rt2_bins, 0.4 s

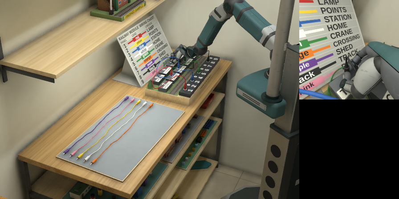R 742 116 893, 40 53 -75, 84 -54 7, 1, tips 19 34 106, 19 56 108, 7 45 63. Base. Camera -1200 1540 2102, 71 -47 -52, -55 -84 0

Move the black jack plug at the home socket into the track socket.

0 125 127 126 128 128 128 254 128 128 128 128 128 128 128 128 128 128 128 128
